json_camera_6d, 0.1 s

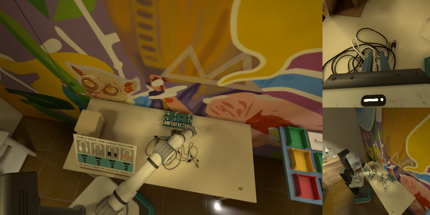R 33 255 1447, -78 38 51, -11 -87 48, 16. Base. Camera 2194, 6 -48 -87
{"arm": {"position": [0.033, 0.255, 1.447], "rotation": [-0.622, -0.317, -0.716, -0.109, -0.871, 0.480], "gripper": 0.016}, "base": [0.000, 0.000, 0.000]}

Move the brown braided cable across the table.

{"arm": {"position": [0.032, 0.256, 1.448], "rotation": [-0.622, -0.317, -0.716, -0.108, -0.871, 0.480], "gripper": 0.000}, "base": [0.000, 0.000, 0.000]}
